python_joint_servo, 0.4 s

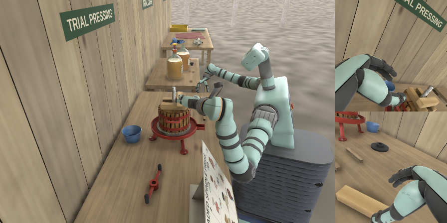R joints 53 66 -6 63 141 -110 7, 583 -403 87, -30 40 -87, 80 60 1, 65, tips 12 0 105, 20 78 105, 5 78 105. L joints 22 75 69 100 143 -109 101, 416 452 431, 33 -89 -31, -94 -35 0, 34, tips 13 -15 105, 20 -62 105, 6 -63 105. Torso joints 98. Base. Camera 160 1216 816, 36 -80 -48, -91 -41 -2
right.servo_j([0.921, 1.147, -0.109, 1.100, 2.455, -1.914, 0.122])
right.gripper.move(0.065)
right.move_thumb(0.012, 0.000, 0.105)
right.move_index(0.020, 0.078, 0.105)
right.move_middle(0.005, 0.078, 0.105)
left.servo_j([0.391, 1.308, 1.208, 1.738, 2.503, -1.895, 1.757])
left.gripper.move(0.034)
left.move_thumb(0.013, -0.015, 0.105)
left.move_index(0.020, -0.062, 0.105)
left.move_middle(0.006, -0.063, 0.105)
torso.move(0.098)
base.move(0.000, 0.000, 0.000)

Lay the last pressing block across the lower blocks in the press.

right.servo_j([0.893, 1.135, -0.102, 1.119, 2.430, -1.888, 0.104])
right.gripper.move(0.066)
right.move_thumb(0.013, 0.000, 0.104)
right.move_middle(0.006, 0.078, 0.105)
left.move_index(0.020, -0.063, 0.106)
left.move_middle(0.006, -0.062, 0.105)
